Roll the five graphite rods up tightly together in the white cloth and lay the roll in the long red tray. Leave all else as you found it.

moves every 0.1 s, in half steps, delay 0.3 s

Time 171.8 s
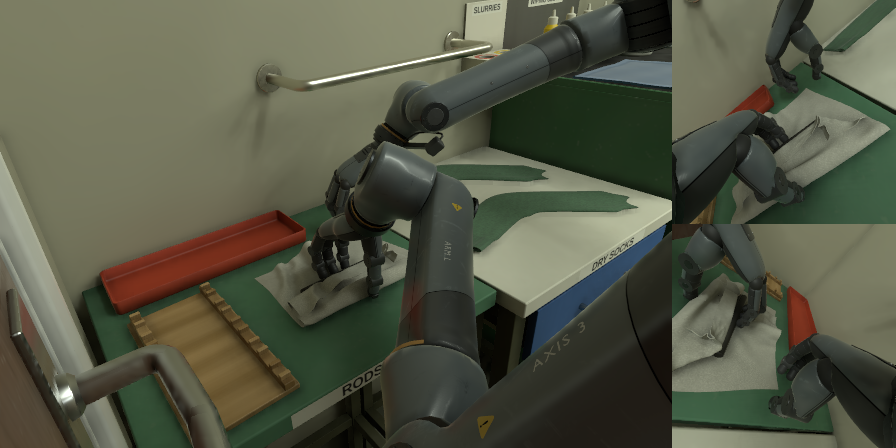C529 R502598434494600504404496474034t517521624i526572625m506573625r485572621e612521434 L500601394501600500561500421066t516495624i527414625m506413625r484414621e513568285

L507502493
hold
hold
hold
Lt501495500i500504500m500501499r500499500
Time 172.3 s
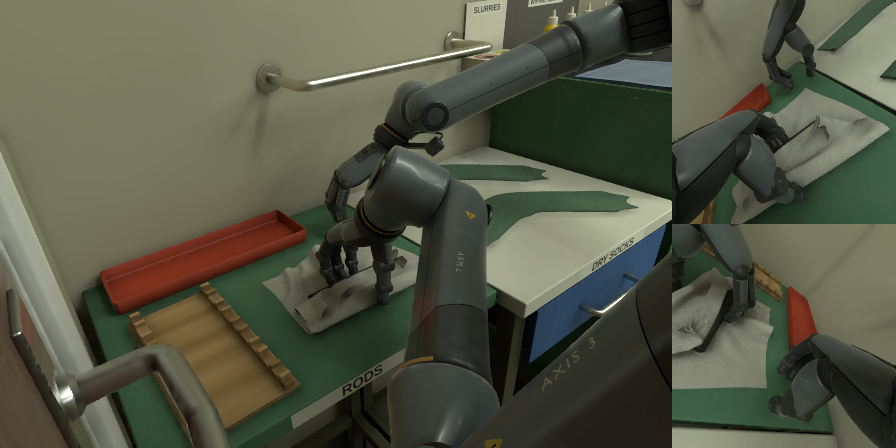C529 R502598434494600504404496474034t517521624i526572625m506573625r485572621e612521434 L503601391500600500560500420066t516495624i527414625m506413625r484414621e513568282

Lt501501500i500497501m500496500r500495500
Lt501506500i501492500m500493500r499492500
Lt500507499i501492500m500493500r499493500
hold
Li500498500
L499498502
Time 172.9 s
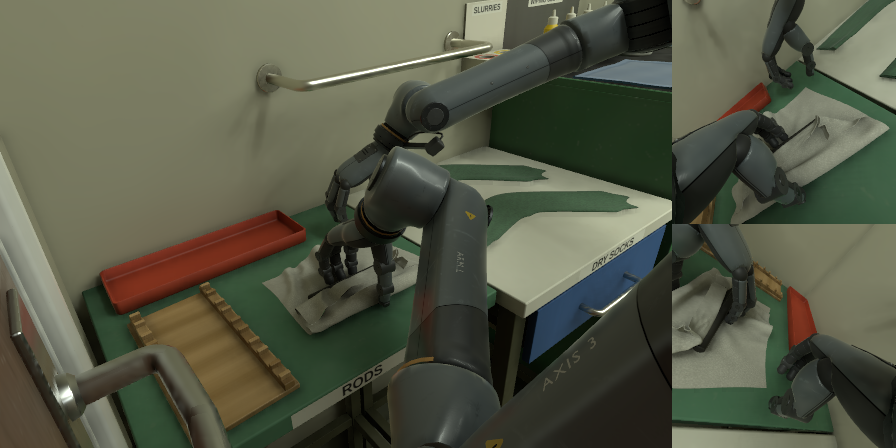C529 R502598434494600504404496474034t517521624i526572625m506573625r485572621e612521434 L503602391501600500560500420074t517498624i528408625m506408625r483407621e513568282

L499496502i500501500
L500486500
L501476498
L501470498
L501470498t500496500i500502500m500502500r500501500
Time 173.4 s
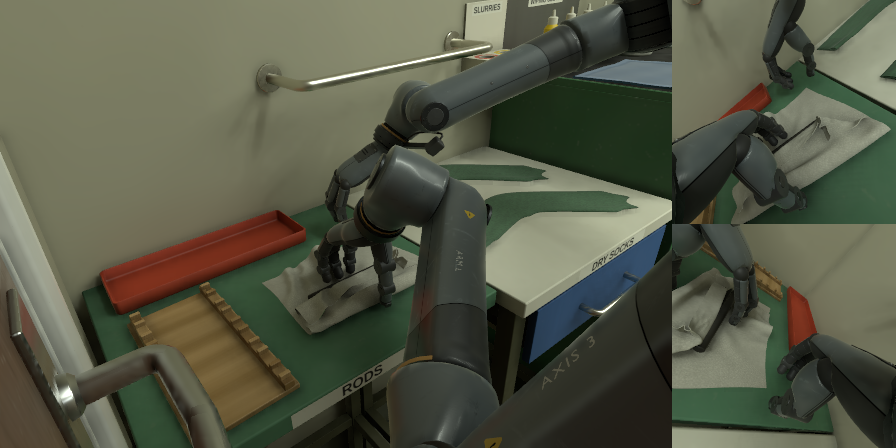C529 R502598434494600504404496474034t517521624i526572625m506573625r485572621e612521434 L503600391501600500560500420081t517502623i528405625m506405624r483405621e512567282

L503476495501500503500t500493500i500504500m500505500r500504500
L508484491504500505500t500493500i500504500m500505500
L511490486509500505500t500493500i500504500m500505500r500504500
R501498498 L516492482512500507500t500494500i500504500m500505500r500504500
R495490492503498499500 L517494480513500510500t500494500i500504500m500505500r500504500
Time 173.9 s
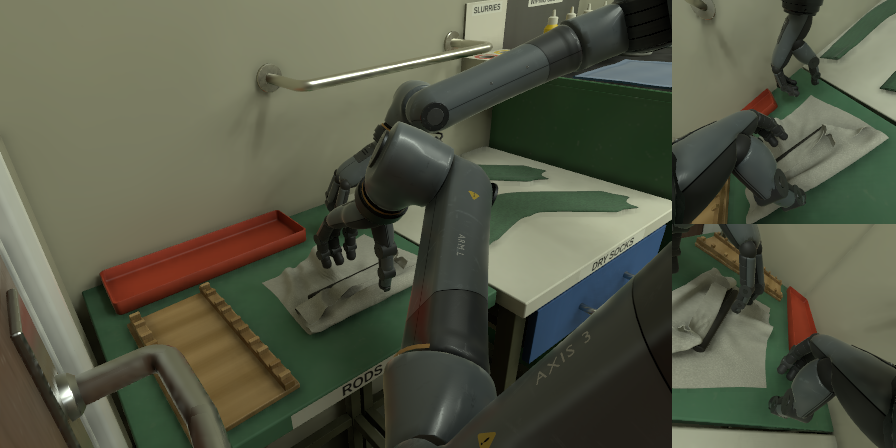C529 R502598434494600504404496474034t517521624i526572625m506573625r485572621e612521434 L503594390499600501560501420073t517497623i528408625m506408624r483408621e512567283

R491480485507496497500 L517496480514500511500t500494500i500504500m500505500r500504500
R482474475508494495500 L516500482514500511500i500505500m500505500r500505500
R478474470508494495500t500498500i500503500m500502500r500503500 L516502482513500510500t500496500i500505500m500505500r500505500
R477482469505492499500t500494500i501506500m500505500r499506500 L514502481514500511500t500496500i500505500m500505500r500505500
R478490470503492499500m500505500 L517504480516500512500i500505500m500505500r500505500
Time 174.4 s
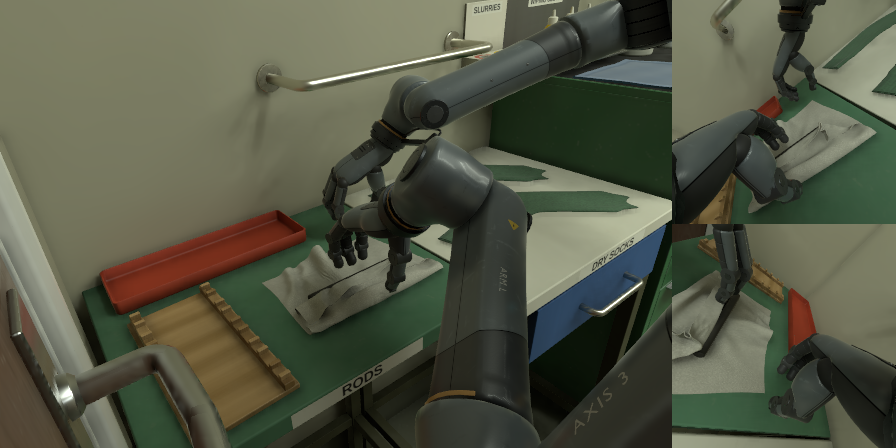C529 R500594431496600507404498471034t517521624i526572625m506573625r485572621e610519434 L508592385490599514559517421056t517487623i527415625m506416624r484414621e516568272

R478496470500494500500 L519504481517500510500t500497500i500505500m500505500r500505500
R477496472500494500500e473496491 L516506482517500510500t500497500i500505500m500505500r500505500
R476498471500494500500 L512508484514498511500t500497500i500505500m500505500r500505500
R475496468500494500500 L511508486513500510500t500497500i499505500m500505500r500505500
R474500465500494500500 L509506489510500506500t500497500i499505500m500505500r500505500
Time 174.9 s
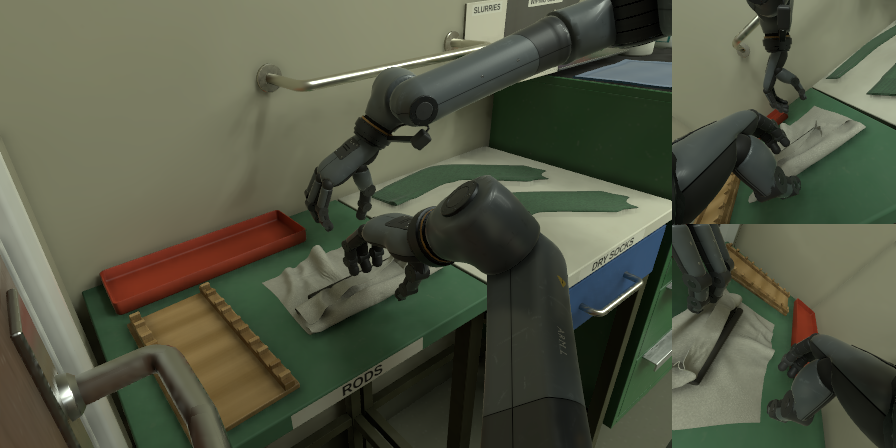C529 R494592423497600509406500465046t517516624i526578625m506578625r485578621e604518432 L512593381480594528556534425043t517483623i526423625m506424624r485422621e523569261

R473498467500494500500 L507506493507500504500t500497500i499505500m500505500r500506500
R471500466500494500500 L504506498t500497500i499506500m500505500r501506500
R471500466500494500500 L500506500t500497500i499506500m500505500r501506500e496498500
R481500477 L500508500t500496500i499506500m500505500r501506500
R492498490499498502500 L500508500i499506500m500505500r501506500
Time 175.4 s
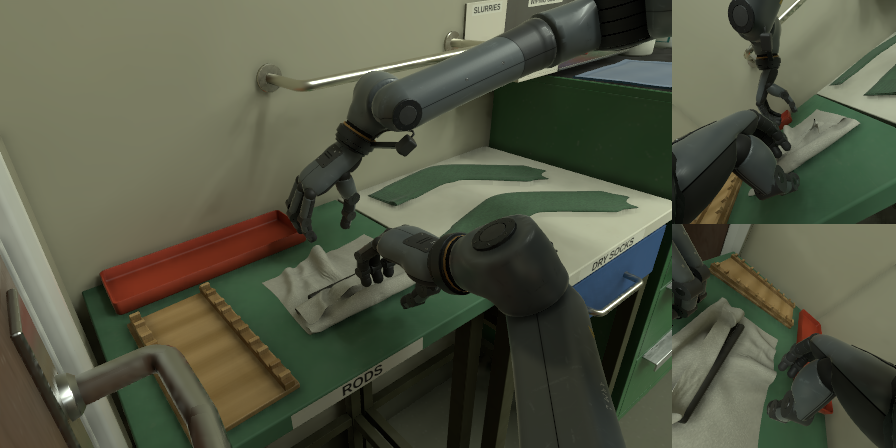C529 R488591416497600509408501461046t517516624i526578625m506578625r485578621e598519429 L514594378474590535554543428032t517479623i526430625m506431624r485430621e527569256

R500498500 L500508500t500496500i499506500m500505500r501506500
L502510501t500496500i499506500m500505500r501506500
L500510500t500496500i499506499m500505500r501506500
L500510500t500496500i499506499m500505500r501506500
L500508500t500496500i499506500m500505500r501506499
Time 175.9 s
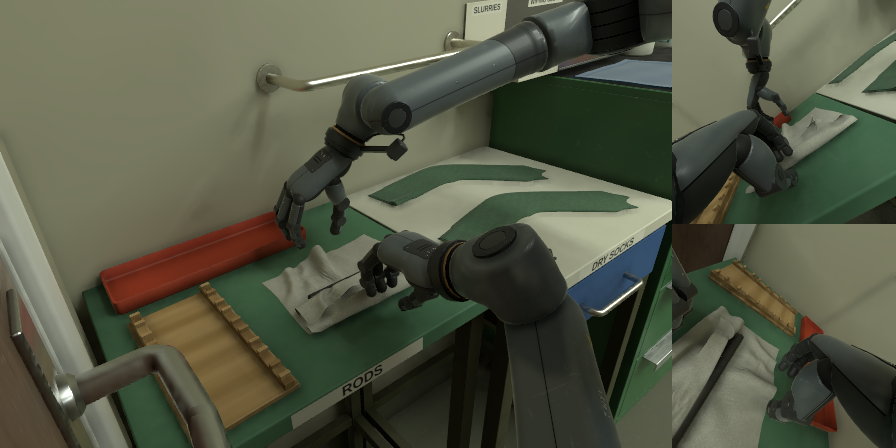C529 R485591411496600509409500458046t517516624i526578625m506578625r485578621e594520426 L514597379474590535554543428017t517473623i525441625m506440625r486440621e527568255

Lt500496500m500505500
Lt500495500m500504500
Lt500495501m500503500r500501500
R500502500t500502500i500498500m500498500r500498500 Lt500495500
R500510500498498499500t500505500m500499500 L499502502t500494500
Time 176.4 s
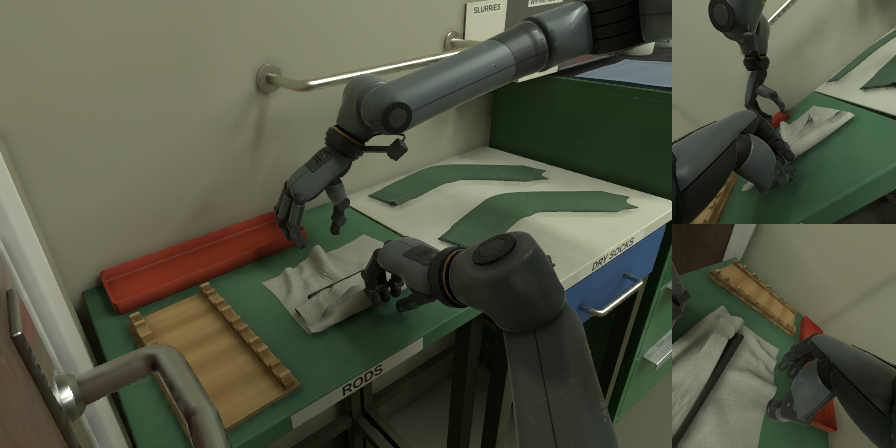C529 R485591411496600509409500458046t517516624i526578625m506578625r485578621e594520426 L514598379474590535554543428005t517468623i524448625m506447625r487448621e527569255

R501522498494496499500t500502500m500499500 L498506503497500498500t500494500
R499526497492496498500 L497508505t500497499i500502499
R499524497494496499500 L496506507497500498500t501487495i499508497m500504498
R501520498t500499500 L494504506t503478490i499513494m500506496
R501518498e498502496 L495502504t503480492i499512495m500505497
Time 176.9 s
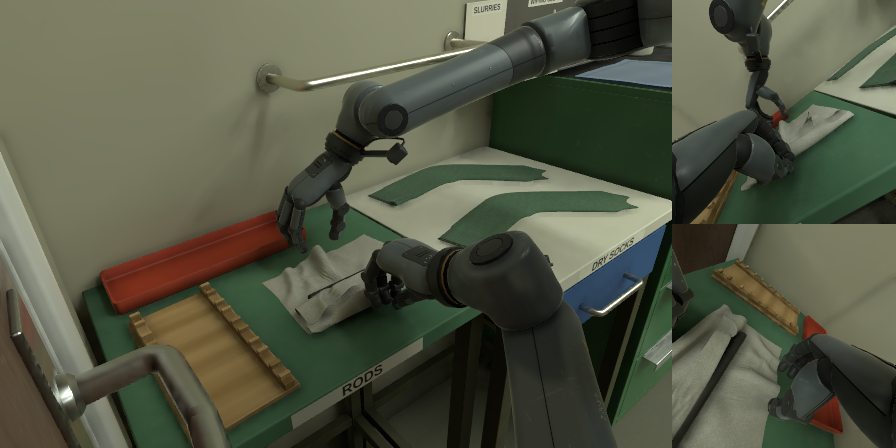C529 R485595411497600505410499456041t517518624i526576625m506577625r485576621e593522425 L513599379475591533555542427000t517461624i524448625m506449625r487448621e527569256

R500518500 L497502505t502490496i499507497m500502499
R499514502 L496502507t501499499i500502499m500500501
R502510501 Lt501500500i500501500
hold
hold
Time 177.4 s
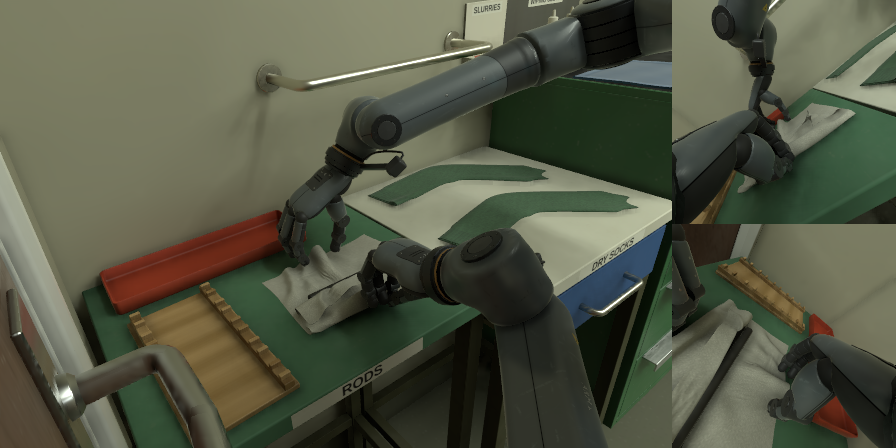C529 R485600411497600504411499455042t517518624i526576625m506577625r485576621e592524423 L512600381476591532555540427000t516458623i524449625m506450624r487448621e526569258

L500498500t500498499i500502499m500500499
Rt500502500i500498500m500498500r500498500
R501500498t500505500i500495500m500495500r500495500
Rm500495500
R502500497t500504500i500495500m500495500r500495500
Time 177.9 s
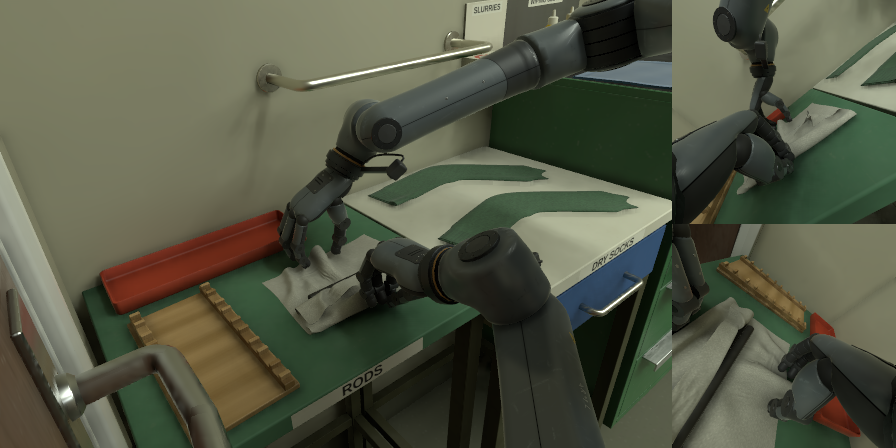C529 R485600411497600504411499455042t517518624i526576625m506576625r485576621e592525423 L512600381476591532555541427000t516460623i524449625m506450624r487448621e526570258

Rt500504500i500495500m500495500r500495500
R501500498t500504500i500495500m500495500r500495500
R501500498t500504500i500495500m500495500r500495500
Rt500504500i500495500m500495500r500495500
Rt500504500i500495500m500495500r500495500
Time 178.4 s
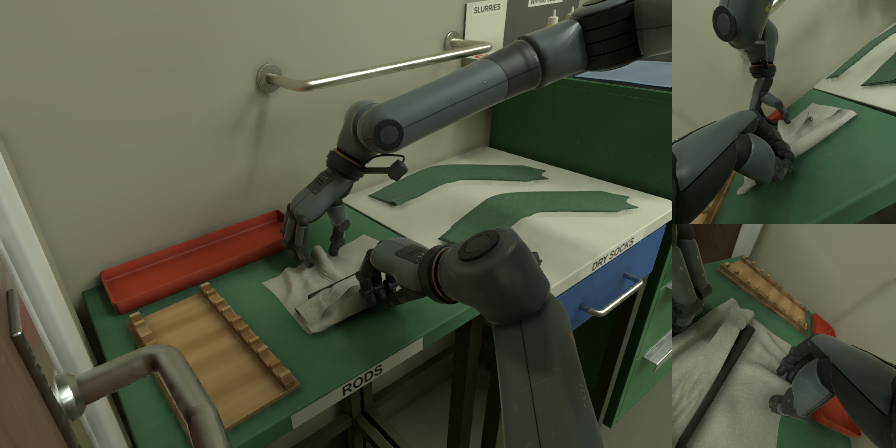C529 R485600410497600504411499455028t517524624i525568625m506569625r485569621e592525424 L512600381476591532555541427000t516460623i524448625m506450624r487448621e526570258

Rt500504500i500495500m500495500r500495500 Li500502499
Rt500505500i500495500m500495500r500495500
Rt500505500i500495500m500495500r500495500 Lt501497500i500503499
Rt500505500i499495500m500495500r500495500
Rt500505500i499495500m500495500r500495500
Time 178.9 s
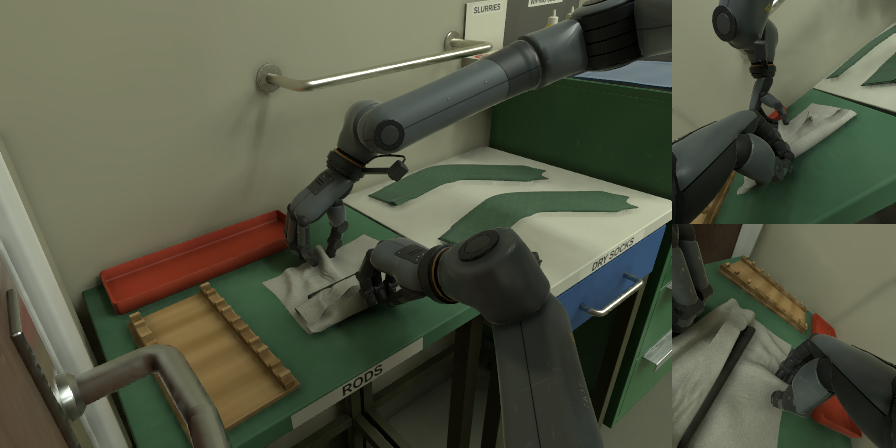C529 R485600410497600504411499455015t517530624i525561625m506561625r486561621e593525424 L512600381476591532555541427000t516460623i524449625m506450624r487448621e526570258

Rt500505500i499494500m500494500r500495500
Rt500505500i499494500m500494500r500495500
Rt500506500i499494499m500494500r500495500 Li500502499
Rt500506500m500495500r500495500
Rt500504499i500497499m500498499
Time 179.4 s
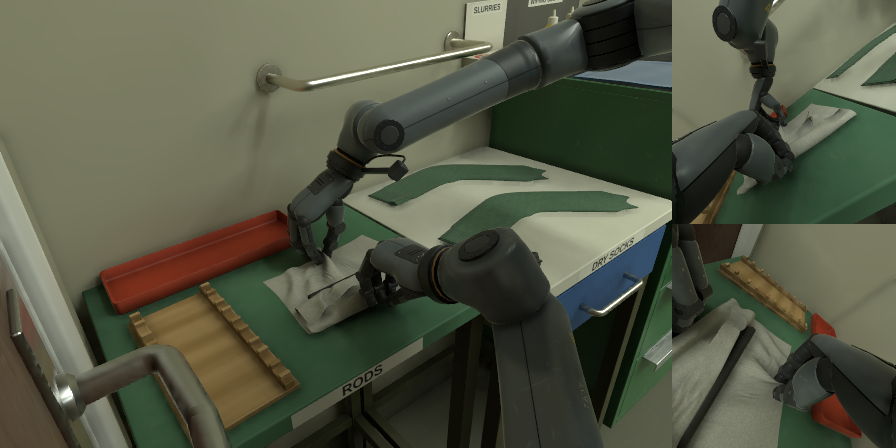C529 R485600410497600504411499455000t517537624i524553625m506552625r487553621e593525424 L512600381476591532555541427000t516459623i524448625m506450624r487448621e526570258

Rt502518494i499489496m500493497 Lt500498499
Rt504531487i498481492m500489494
Rt506541479i498476488m500486492
R500498500
R503492499
R505486499 L500502500
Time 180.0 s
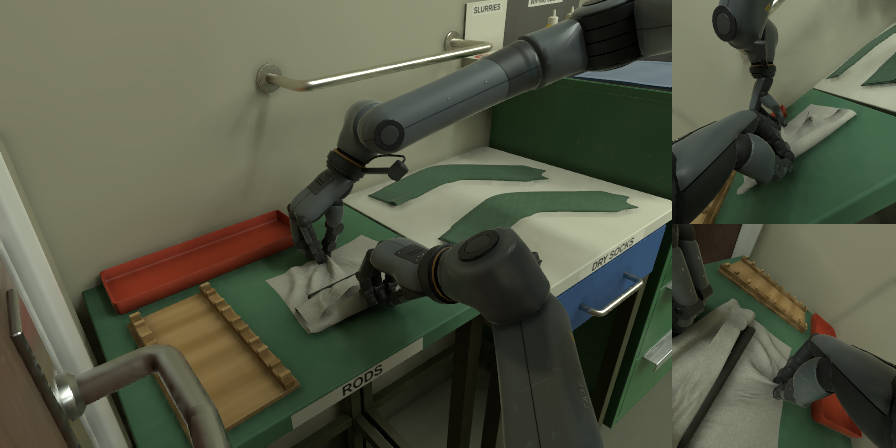C529 R485600410497600504411499455000t516538625i524550625m506550626r487548621e593525424 L512600381476591532555541427000t516459623i524448625m506449624r487448621e526570258

R507484500 Li500503499
R507482500 L499502502
R505482499
R505484499 L499502502t501497499
R504490498
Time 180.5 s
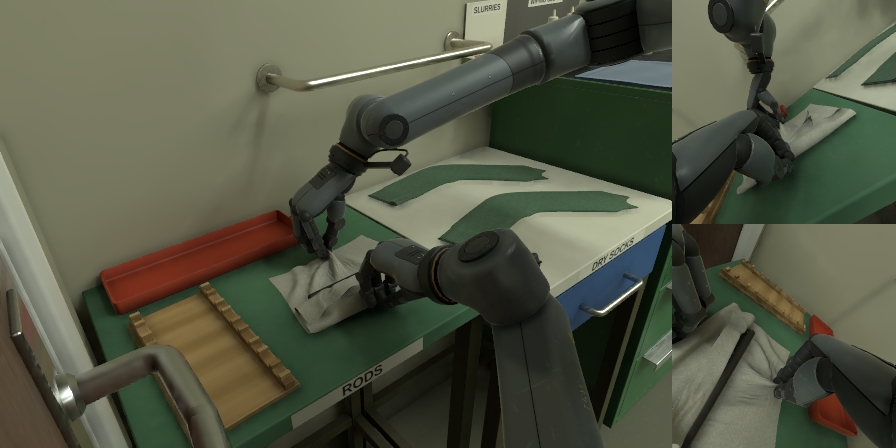C529 R487597410497600504411499455000t516538625i524550625m506550626r487548621e594523425 L512601381476591532555540427000t516459623i524448625m506450624r487448621e526570259

Lt501493498i499507498m500504499r500504500
R500498500 Lt503481492i499515495m500507497
Lt505469484i498521490m500511495
R501498498 Lt506468483i498522489
R507486493 Lt506469483
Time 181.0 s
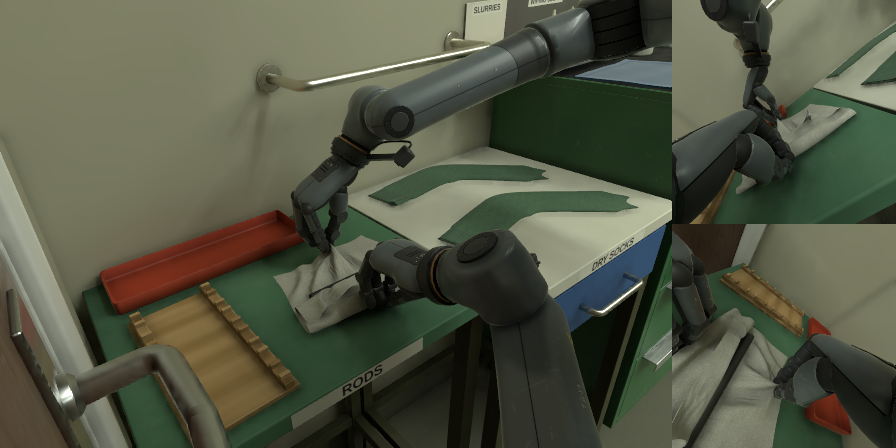C529 R487595410497600504411499455000t516538625i524550625m506550626r487548621e595522426 L511601381476591532555541427000t516459623i524449625m506451624r487450621e526570259

R512474484
R515468479 Lt505477488i499514492m500506496r500496500
R517472475 Lt503484492i499509495m500503497
R518476474 Lt502489495i499507497m500502499
R518478471e513480510 Lt501496498i500504499m500501500
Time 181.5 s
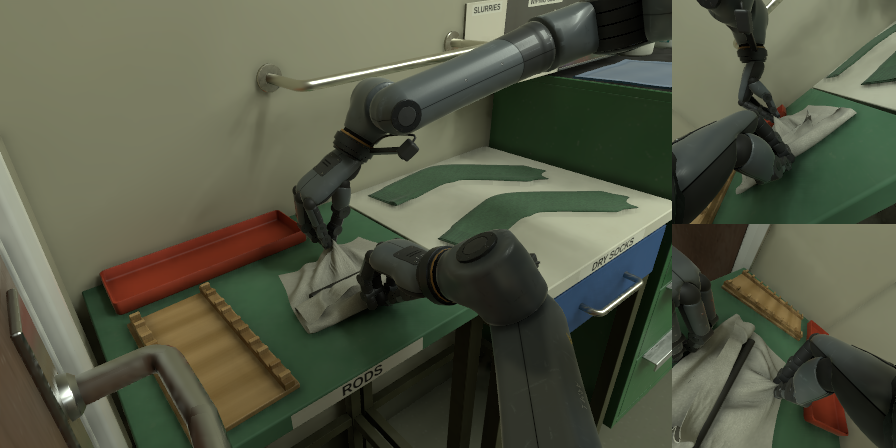C529 R490590407497600504411499455000t516538625i524550625m506550626r487548621e598519428 L511601381476591532555541427000t515456622i524450625m506451624r487451621e526570259

R519480469 Lt503487494i499512496m500506498r500504500
R518482471 Lt505475486i498520491m500510495
R517488473 Lt505471484i498522489m500511494
R516488477
R516490477 Lt506472485
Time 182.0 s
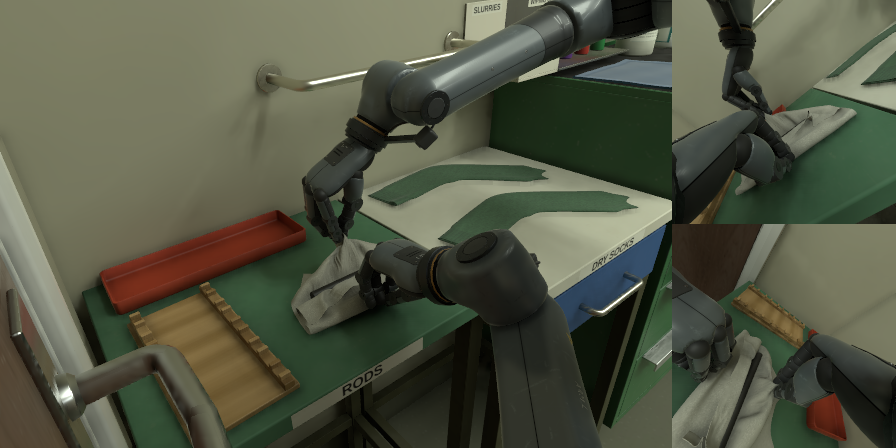C529 R494585400497600504411499455000t516538625i524550625m506550626r487548621e601515431 L511601381476591532555541427000t516457621i524449625m506450624r487450621e526570259

R514492478
R513494480 Lt507472485
R510496483 Li498520490
R506498490
hold
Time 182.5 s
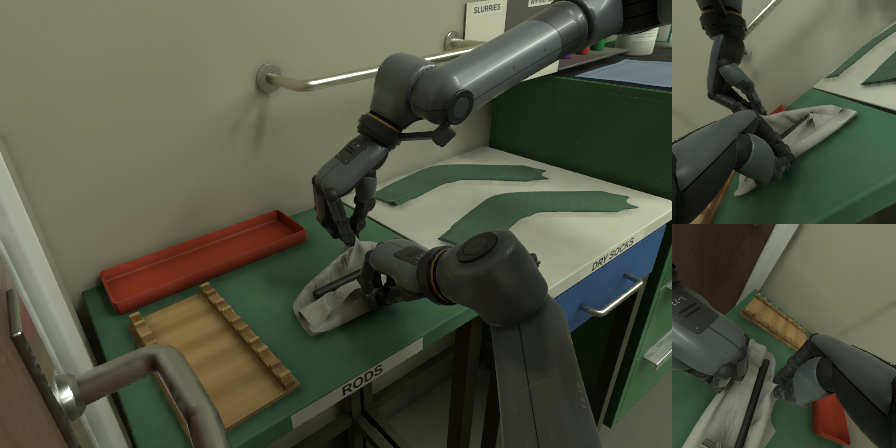C529 R498582394497600504411499455000t516538625i524550625m506550626r487548621e604514432 L511601381476591532555540427000t515455621i524451624m506451624r487452621e526570259

hold
R504496493
R507494488
R511492486
R509492485
R508492486
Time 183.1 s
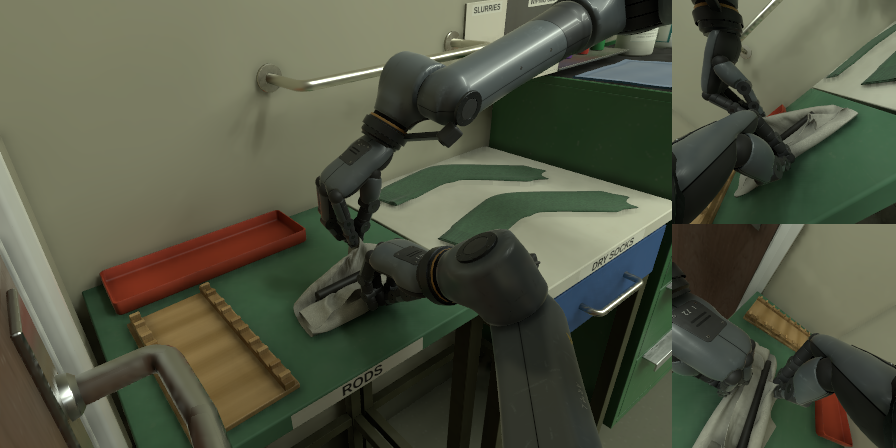C529 R500582391497600504411499455000t516538625i524550625m506550626r487548621e605514433 L511601381476591532555540427000t515455621i524451625m506451624r487452621e526570259

R507492488
R504494493
R502498497
hold
hold
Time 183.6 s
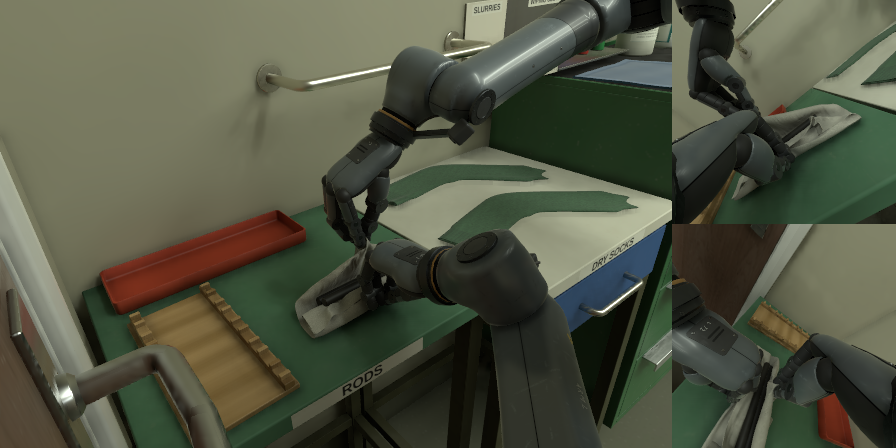C529 R502580388497600504411499455000t516538624i524550625m506550626r487548621e606514433 L511601381476591532555541427000t515455621i524451625m506451624r487452621e526570259

hold
L500500500507498504500
L501500498513498510500
R501498498 L502500497514500511500
R502496497 L502500497513500510500
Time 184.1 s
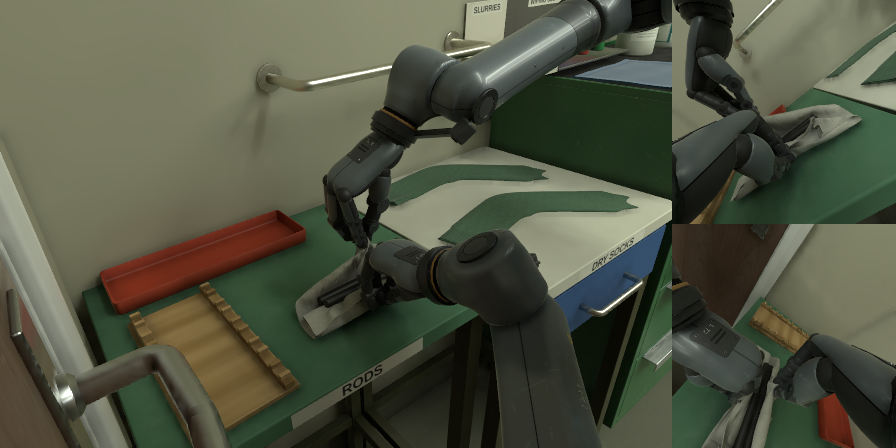C529 R502580387497600504411499455000t516538624i524550625m506550626r487548621e606514433 L511601381476591532555541427000t515455621i524450625m506451624r487452621e526570259

R503496495 L501502498509500505500
R505496491
R509494489
R509492489
R505494491
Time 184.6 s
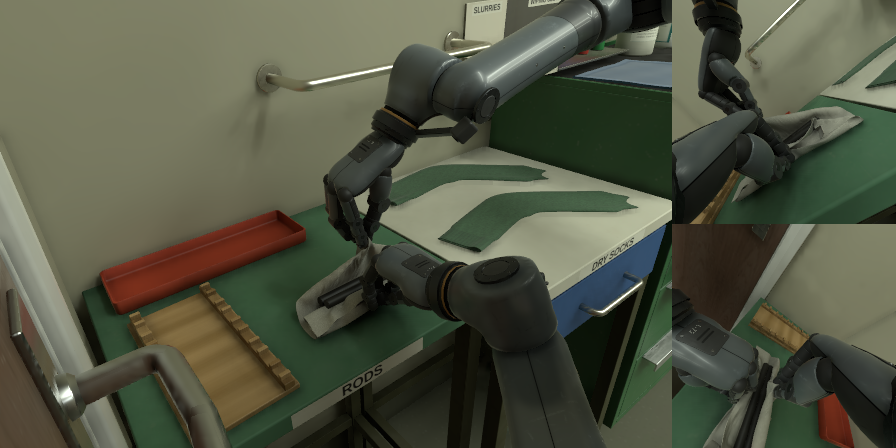C529 R503579387497600504411499455000t516538624i524550625m506550626r487548621e606514433 L512601381468585541552552432000t515455621i524451625m506451624r487452621e531570256

hold
hold
hold
hold
hold
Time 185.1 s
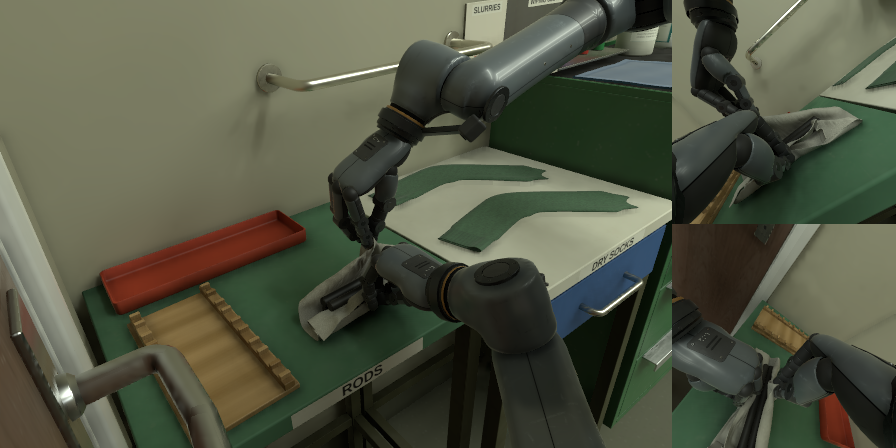C529 R504578385497600504411499455000t516538624i524550625m506550626r487548621e607514433 L512601381469585542552552432000t515455621i524451625m506451624r487452621e531570256

L500500500506500506500
L501500498514500511500
R501500498 L502500497516500512500e509498489
R502502497 L503500499514500511500
R504504493 L502500501510500506500
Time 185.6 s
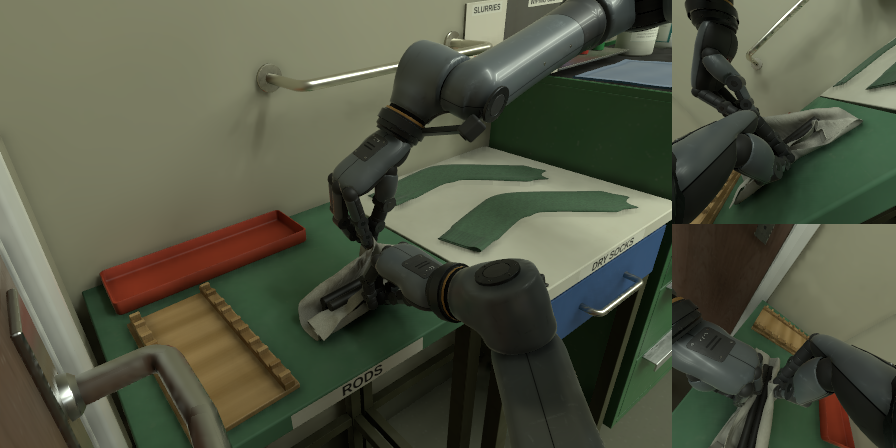C529 R504578385497600504411499455000t516538624i524550625m506550626r487548621e607514433 L511601381467584543551554433000t515455621i524451625m506451624r487452621e531570255

R506506490 L500502500
R508508486e500500500
R509508485
hold
hold
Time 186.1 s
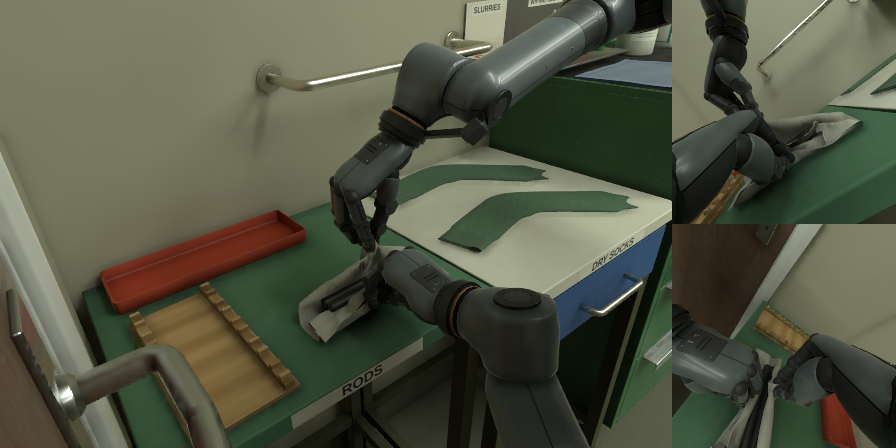C529 R505579383497600504411499455000t516538624i524550625m506550626r487548621e607514433 L512601381461577551547564439000t515455621i524451625m506451624r487453621e533570254

L500500500
hold
hold
hold
hold
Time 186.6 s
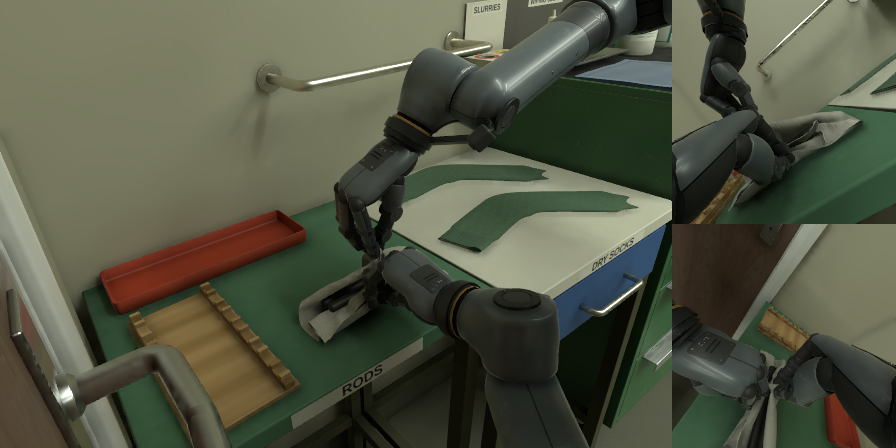C529 R506580382497600504411499455000t516538624i524550625m506550626r487548621e607515433 L512601381461577551547564439000t515455621i524451625m506451624r487453621e533570254

hold
hold
R501502498 L502500497
R502504497 L505498491
R503508495 L509496485
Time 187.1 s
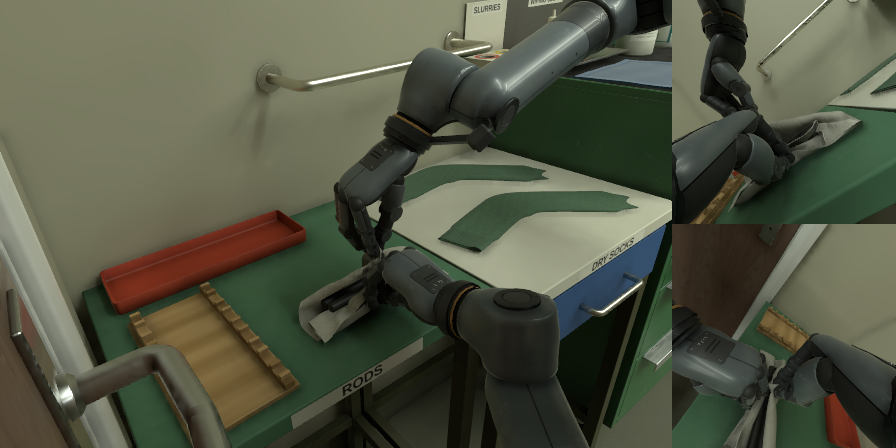C529 R506580382497600504411499455000t516538624i524550625m506550626r487548621e607514433 L512601381461577551547564439000t515455621i524451625m506451624r487453621e533570254

R504510493 L514494478498500499500
R509514489 L516490470495498497500
R512516484 L517486464493496496500t506473486
R513520482 L511484462493494496500t505482492i499511495m500504497r500496501
R509520485 L503484464494494494500t503501499i500497499m500493499r499489501
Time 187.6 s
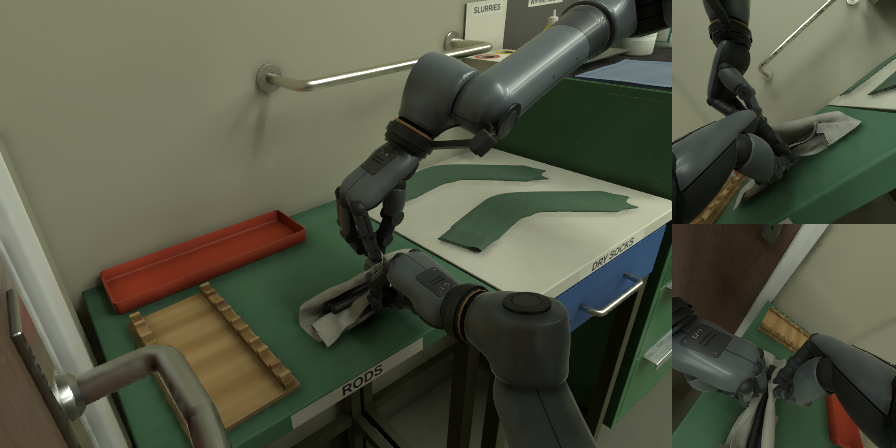C529 R507582381497600504411499455000t516538624i524550625m506550626r487548621e607516433 L514600378461577551547564439000t515455621i524450625m506451624r487453621e534569251

R508520486 L496484465494490494500t502515502i501487500m500488500r499486501
R507522488 L491484462491486495500t501518502i501486500r499490500
R509522489 L486484458493484493500t500514502m500490501r499492499e508486479
R508520491 L484486462493484493500t500506501i500495500m500495500e504488482
R504512493 L489490477m500497500
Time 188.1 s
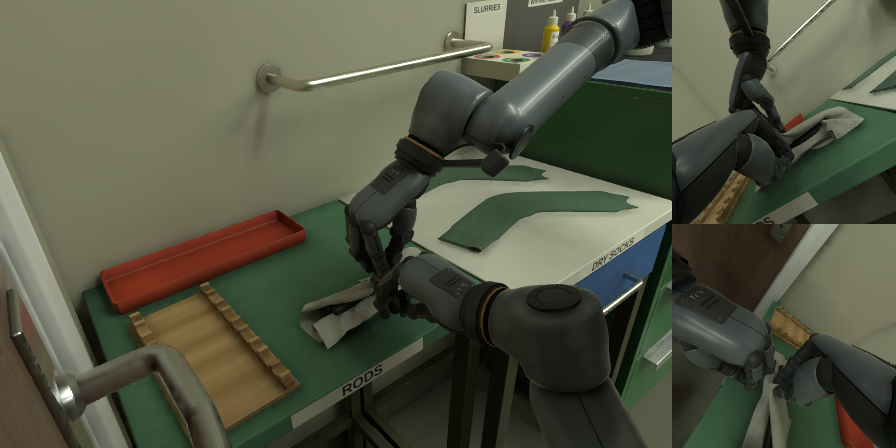C529 R510587376497600504411499455000t516538624i524550625m506550626r487548621e608521433 L515596367463582543554557439004t517462622i524443624m506442624r486441622e538565242

L495496492498496499500
hold
R500500500 L500500500
hold
hold
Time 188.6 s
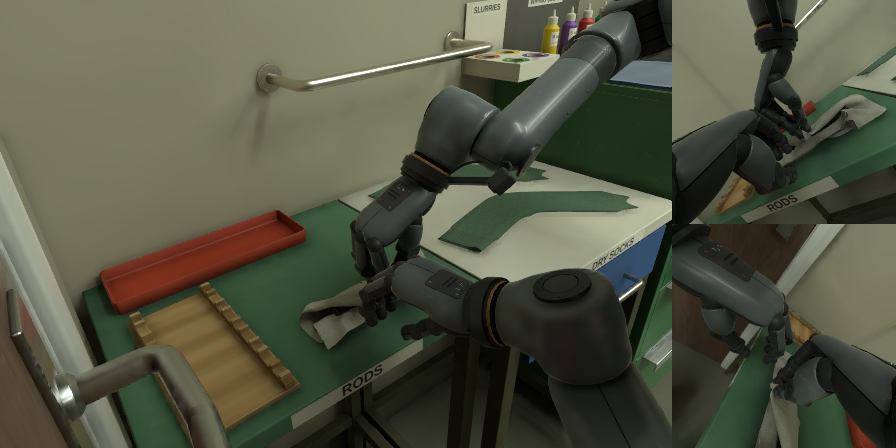C529 R511591375497600504411499455000t516538624i524550625m506550626r487548621e608523432 L513593360462585536562552441021t517472623i525435625m506435624r486435621e539563239

hold
hold
hold
hold
hold
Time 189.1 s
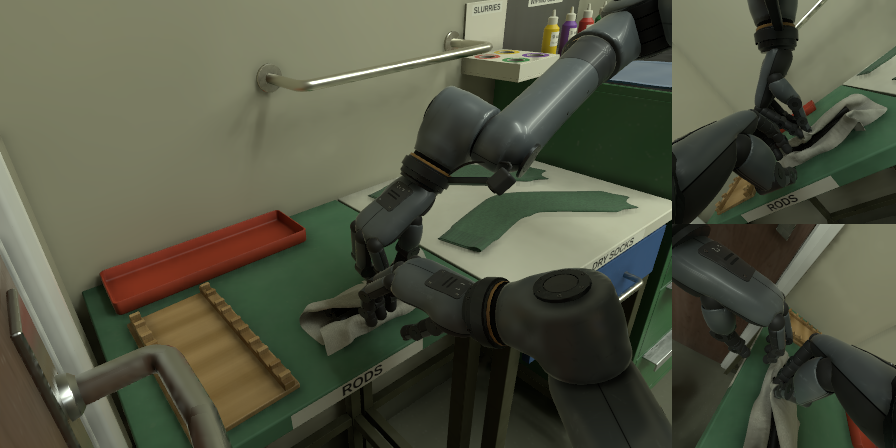C529 R511591375497600504411499455000t516538624i524550625m506550626r487548621e608523432 L513593360462585536562552441021t517472623i525435625m506435624r486435621e539563239

hold
R496482510 L502496504t500497500i500502500m500502500r500502500
R493464519 L503494507t500495500i500505500m500505500r500504500
R490456524 L505494510t500495500r500504500
R491460527 L508496517t500495500i500505500m500505500r500504500
R487466529 L509498527498506499500t500496500i500505500m500505500r500504500
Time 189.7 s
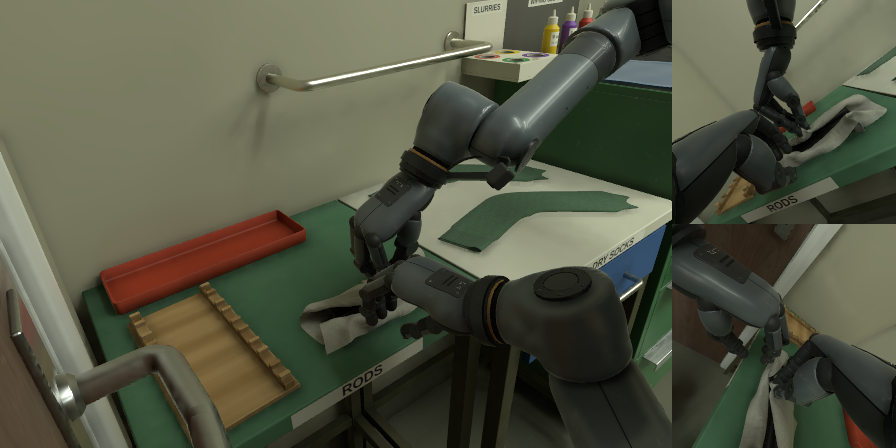C529 R510588376497600504411499455000t516538624i524550625m506550626r487548621e608522432 L513593361462585536562552441018t517470624i525436625m506436624r486436621e539563240

R485470533e498470503 L511500540496512495500t500496500i500505500m500505500r500504500
R482476533e495474501 L508500552496516495500t500496500i499506500m500505500r500504500
R484484530e499480502 L505500557495518497500t500496500i499506500m500505500r500504500
R487490525 L502502550497512498500t500496500m500504500r500504500
R488492523 L499508539t500499500m500501500r500504500
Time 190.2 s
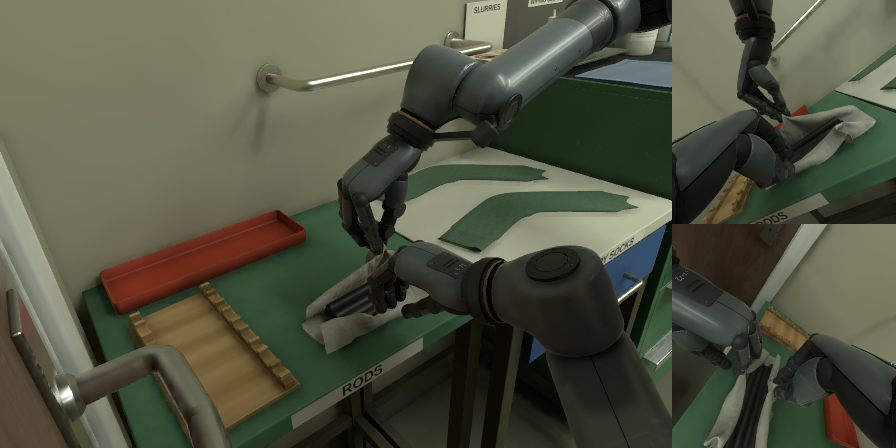C529 R506578385497600504411499455000t516538624i524550625m506550626r487548621e608513434 L515592370466587537559550436002t517463624i524445625m506445625r487443621e536568247

R493494512 L498514527t501490497i499507498m500503499
R498498503 L497518517t503478491i499513494m500506497
L498516508500502500500t503475489i499515493m500507496
L500514500t502484494i499510495m500504498
L501510498t502494498i500505498m500502500
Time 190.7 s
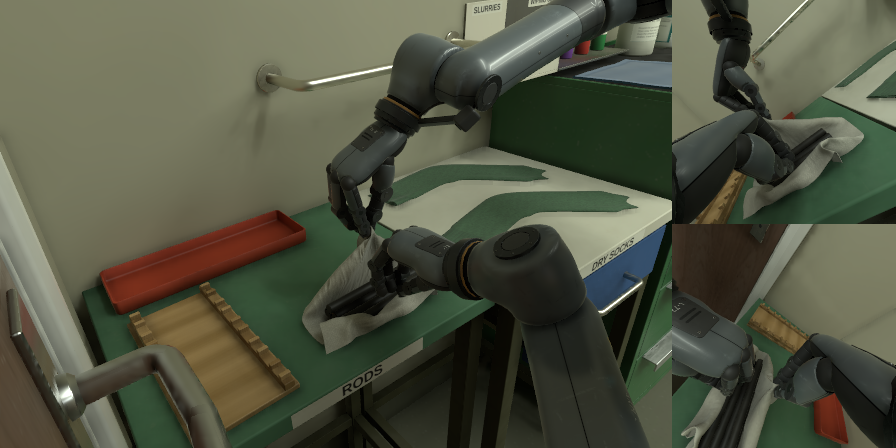C529 R504577389497600504411499455000t516538624i524550625m506550626r487548621e608511434 L515595379469588537556548432000t516458623i524449625m506449624r487448621e534572256

Lt501500499i500502499m500500501
Lt501500499i500502499
Lm500500499
L501498498
L504500493
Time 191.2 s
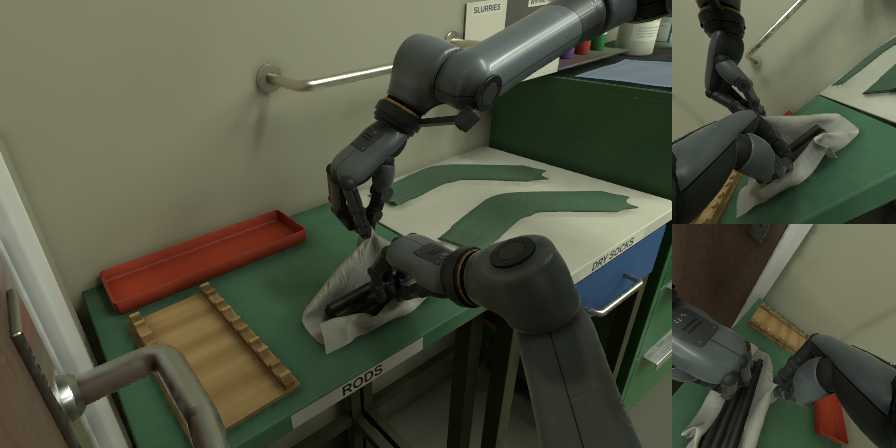C529 R504577389497600504411499455000t516538624i524550625m506550626r487548621e608511434 L515597380470588537555548432000t516458623i524448625m506449625r487448621e534572256

L507504488
L509506485m500501500
L509508485
L510510487e502494489
L508510491
L502510497502500501500t501493498i499506498m500502499r500504500
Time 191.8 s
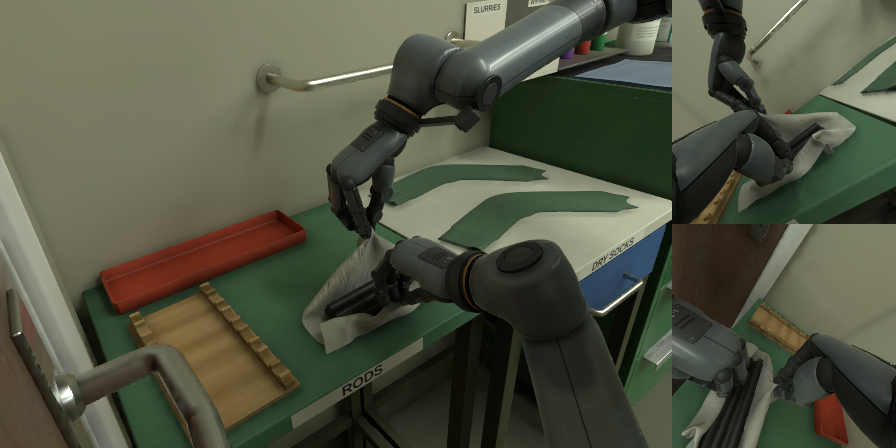C529 R504577389497600504411499455000t516538624i524550625m506550626r487548621e608511434 L516598377470588537555548432000t516459622i524448625m506449624r487448621e535571254

L498506503505500503500t503480492i499514495m500506497
L494504510505502503500t505469484i498521491m500509495
L493502512505502503500t505469483i498521490m500509495
R501500498 L490500513t506470484i498521489
R503498495 L491498511
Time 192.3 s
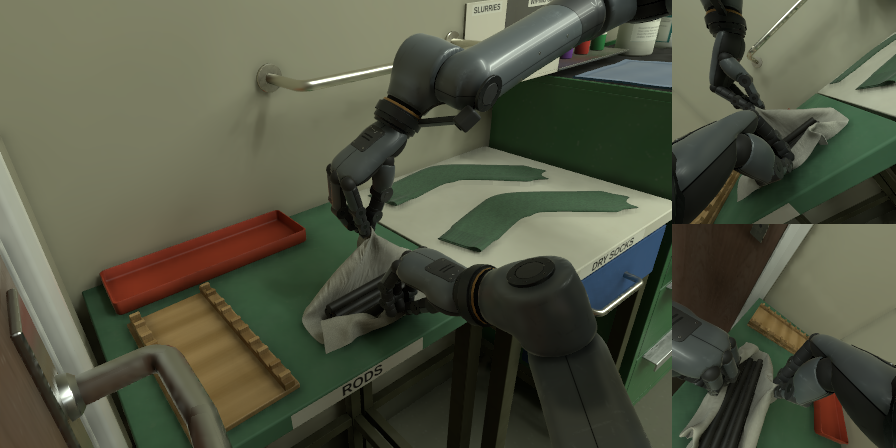C529 R504577389497600504411499455000t516538624i524550625m506550626r487548621e608511434 L518600376469587539555550433000t516457622i524449625m506450624r487451621e536570252

R504498493 L493498512
R506498494 L494500510
R506498494 L492500509
R506496494 L492500509
hold
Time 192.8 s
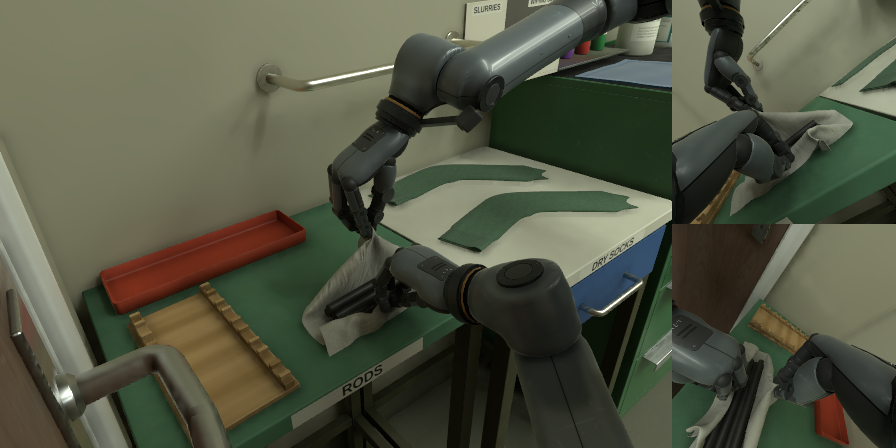C529 R504576388497600504411499455000t516538624i524550625m506550626r487548621e608511434 L515600379468585541553552433000t515454621i524450625m506450624r487452621e535571254

hold
hold
hold
hold
hold
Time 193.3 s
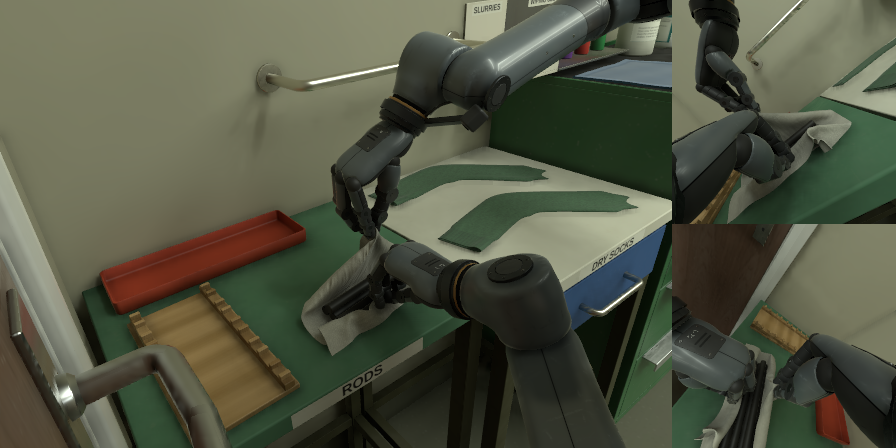C529 R505576387497600504411499455000t516538624i524550625m506550626r487548621e609511434 L514600381468585541553552433000t515454621i524450625m506450624r487452621e534572256

R502496497 L500500500504498505500
R504492493 L500502500509498508500
R507492493 L501502498511496509500
R508494491 L503502499510498506500
R508496491 L503502499507500504500
R506496490
R507498488
